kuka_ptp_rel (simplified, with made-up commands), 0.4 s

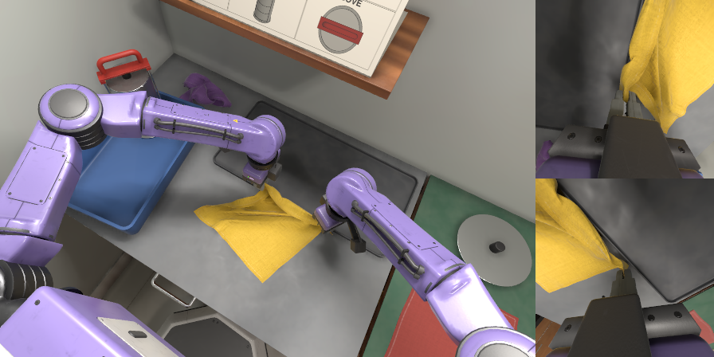R joints 112 22 52 91 -47 -74 17, 524 -96 54, 0 0 -100, 87 -49 0, 2. L joints 97 31 72 91 -57 -91 -1, 528 108 58, 0 0 -100, -100 -6 0, 10. Torso joints 685. Base. Camera 219 -79 798, 40 22 -89, 55 -84 4

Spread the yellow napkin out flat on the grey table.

R: PTP_REL {A1 0.04, A2 -0.65, A3 -0.21, A4 -0.50, A5 0.42, A6 0.19, A7 1.38}
R: GRIP(0.0)
L: PTP_REL {A1 0.27, A2 0.01, A3 -0.56, A4 -0.80, A5 0.33, A6 0.40, A7 2.00}
L: GRIP(6.5)
